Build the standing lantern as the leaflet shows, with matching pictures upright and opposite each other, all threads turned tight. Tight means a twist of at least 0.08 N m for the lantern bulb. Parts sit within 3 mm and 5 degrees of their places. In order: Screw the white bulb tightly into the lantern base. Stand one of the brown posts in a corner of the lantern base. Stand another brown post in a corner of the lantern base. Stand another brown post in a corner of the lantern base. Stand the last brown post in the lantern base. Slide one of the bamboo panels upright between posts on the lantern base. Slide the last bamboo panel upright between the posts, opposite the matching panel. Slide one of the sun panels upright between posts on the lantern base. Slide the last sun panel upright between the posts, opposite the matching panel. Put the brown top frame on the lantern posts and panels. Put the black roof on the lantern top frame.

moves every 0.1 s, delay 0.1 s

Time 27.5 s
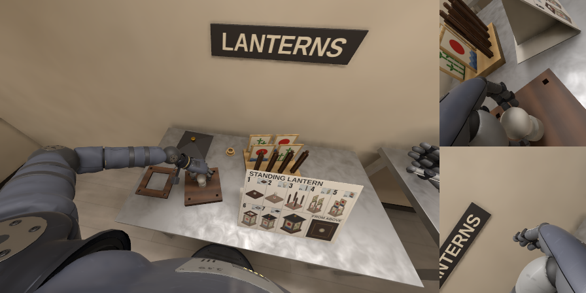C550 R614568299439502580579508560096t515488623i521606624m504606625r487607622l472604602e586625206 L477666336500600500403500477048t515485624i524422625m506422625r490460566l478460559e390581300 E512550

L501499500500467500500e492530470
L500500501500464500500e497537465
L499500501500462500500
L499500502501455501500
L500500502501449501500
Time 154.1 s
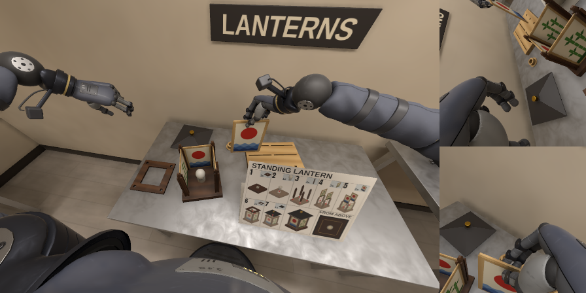C550 R520581346460592498492499600000t515538624i524553625m506553625r491542557l480539553e612546286 L407582359496591542400500491050t515486624i523420625m506421625r490460566l479461560e365548265 E512550

R460478473500498500500e479480516
R459482473500498500500e476482517
R458485473500498500500e472484518
R457488474499498500500e467485519
R456492475500498500500e463487519
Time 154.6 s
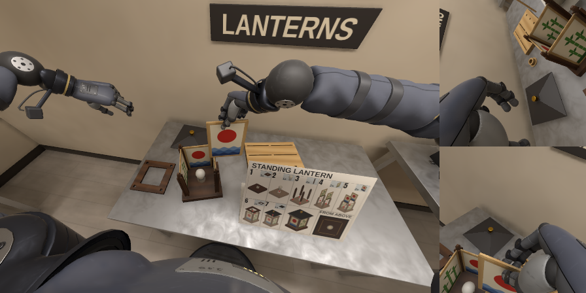C550 R497570331460592497489498599000t515538624i523553625m506553625r491542557l480539553e597536295 L407582359496591542400500491050t515486624i523420625m506421625r490460566l479461560e365548265 E512550

R456498475500498500500e461491518
R458503477500498500500e462495516
R469509484500498501500e471500511
R482512491
R493509495
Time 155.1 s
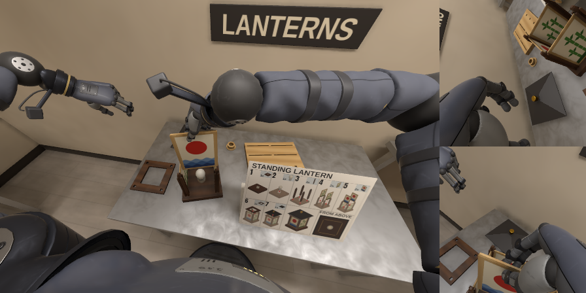C550 R477572319460592496486498599000t515538624i523553625m506553625r491542557l480539553e581534302 L407582359496591542400500491050t515486624i523420625m506421625r490460566l479461560e365548265 E512550

hold
hold
hold
R500501500
R501502501
